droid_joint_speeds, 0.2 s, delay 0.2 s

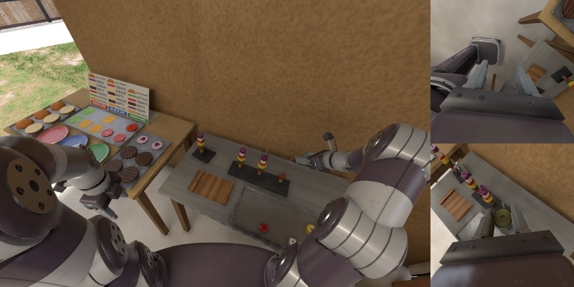R joints 42 23 27 96 75 42 50, 491 -380 312, 63 30 -71, 43 -90 0, 38. L joints 34 2 -14 148 0 44 -129, 245 310 382, 0 0 -100, 100 -9 0, 60. Torso joints 832. Base. Camera 21 0 908, 68 1 -73, 1 -100 0

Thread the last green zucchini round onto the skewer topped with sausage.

[-0.22, 0.16, -0.07, -0.18, 0.04, -0.10, 0.18, 0.62, 0.00, -0.01, 0.00, 0.00, 0.00, 0.00, 0.00, 0.36, 0.000, 0.000, 0.000, 0.00]
